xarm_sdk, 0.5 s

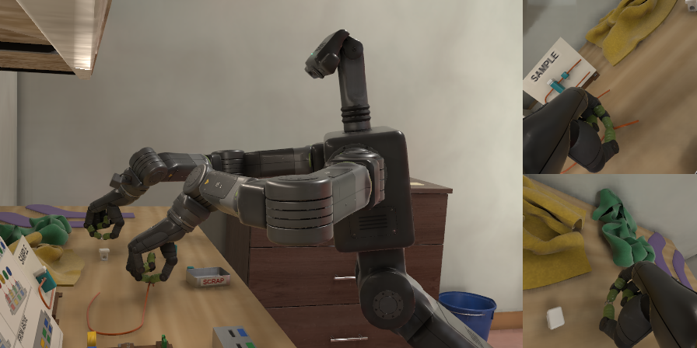R 648 -2 29, 5 -1 -100, 96 -26 5, 0, tips 18 35 106, 19 54 108, 6 45 64, -10 42 58, -22 41 53. L 445 295 26, 0 1 -100, -99 -15 0, 0, tips 17 -39 107, 19 -52 108, 7 -45 64, -10 -41 58, -22 -41 52. Camera 136 1399 390, 9 -99 -12, -99 -10 5
right.set_servo_cartesian([648.0, -2.5, 28.9, 177.4, -0.2, 75.0])
right.set_gripper_position(0)
right.move_thumb(17.6, 35.2, 105.8)
right.move_index(19.4, 54.3, 107.7)
right.move_middle(6.5, 44.6, 64.3)
right.move_ring(-9.7, 41.8, 57.8)
right.move_little(-21.8, 41.2, 52.7)
left.set_servo_cartesian([444.6, 295.4, 26.1, 180.0, 0.4, -81.4])
left.set_gripper_position(0)
left.move_thumb(17.3, -39.4, 107.1)
left.move_index(19.0, -51.9, 108.1)
left.move_middle(6.6, -44.8, 64.4)
left.move_ring(-10.2, -41.4, 58.0)
left.move_little(-21.6, -40.9, 52.3)

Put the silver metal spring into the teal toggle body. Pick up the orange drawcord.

right.set_servo_cartesian([600.7, -2.5, 34.1, 177.3, -0.1, 86.7])
right.move_thumb(18.3, 39.1, 104.3)
right.move_index(19.9, 50.6, 105.9)
right.move_middle(6.5, 44.6, 64.2)
right.move_ring(-9.8, 41.2, 57.9)
right.move_little(-21.2, 40.3, 53.4)
left.set_servo_cartesian([444.6, 295.3, 25.9, 180.0, 0.4, -81.4])
left.set_gripper_position(1)
left.move_thumb(18.2, -44.5, 104.4)
left.move_index(20.0, -48.0, 105.4)
left.move_middle(6.6, -44.8, 64.2)
left.move_ring(-10.6, -41.7, 57.8)
left.move_little(-21.1, -40.5, 52.5)
